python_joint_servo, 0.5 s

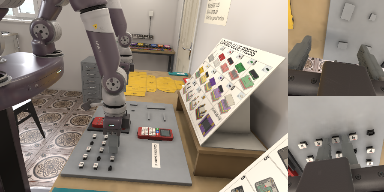R joints -2 34 31 99 0 17 3, 419 -174 879, 0 0 -100, -1 -100 0, 24. L joints 5 22 29 106 0 22 -5, 403 217 944, 1 0 -100, 0 -100 0, 94. Torso joints 760. Base. Camera 503 -679 1274, 0 92 -39, 100 3 7
right.servo_j([-0.042, 0.590, 0.534, 1.721, 0.000, 0.297, 0.050])
right.gripper.move(0.024)
left.servo_j([0.085, 0.376, 0.513, 1.856, 0.007, 0.384, -0.093])
left.gripper.move(0.094)
torso.move(0.760)
base.move(0.000, 0.000, 0.000)

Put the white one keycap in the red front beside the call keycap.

right.servo_j([-0.044, 0.612, 0.540, 1.706, 0.000, 0.283, 0.054])
